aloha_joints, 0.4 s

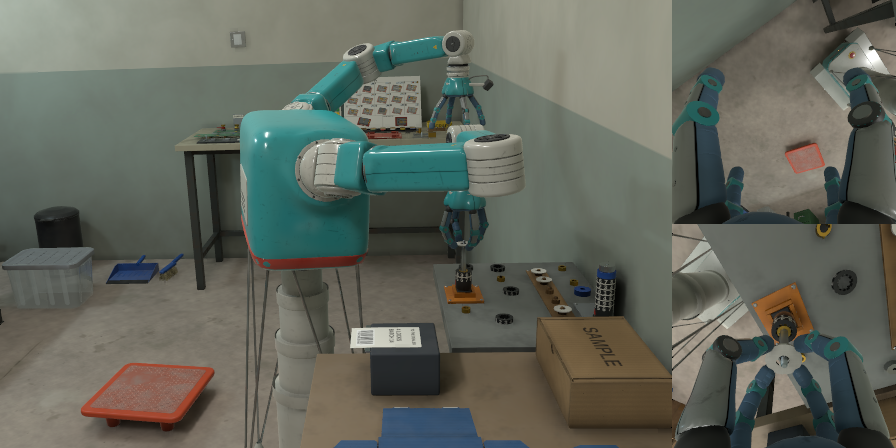R joints 80 70 -66 137 -83 88 -12, 320 -226 121, -1 0 -100, 10 -99 0, 30, tips 0 -22 123, 21 0 123, 0 22 123, -22 0 123. L joints 112 66 -85 87 -65 98 -45, 489 275 295, 0 0 -100, 0 -100 0, 126, tips 0 73 123, 73 0 123, 0 -73 123, -73 0 123. Torso joints 378. Base. Camera -206 -1588 583, 18 95 -28, 98 -19 -4
[1.955, 1.153, -1.485, 1.513, -1.133, 1.712, -0.792, 1.00, 0.000, 0.073, 0.123, 0.073, 0.000, 0.123, 0.000, -0.073, 0.123, -0.073, 0.000, 0.123, 1.396, 1.227, -1.160, 2.390, -1.455, 1.531, -0.210, 0.24, 0.000, -0.022, 0.123, 0.021, 0.000, 0.123, 0.000, 0.022, 0.123, -0.022, 0.000, 0.123, 0.378, 0.000, 0.000, 0.000]

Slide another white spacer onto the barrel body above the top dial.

[1.954, 1.152, -1.485, 1.512, -1.133, 1.712, -0.792, 1.00, 0.000, 0.073, 0.123, 0.073, 0.000, 0.123, 0.000, -0.073, 0.123, -0.073, 0.000, 0.123, 1.352, 1.211, -1.189, 2.393, -1.524, 1.509, -0.205, 0.12, 0.000, -0.018, 0.121, 0.016, 0.000, 0.121, 0.000, 0.016, 0.121, -0.018, 0.000, 0.121, 0.378, 0.000, 0.000, 0.000]
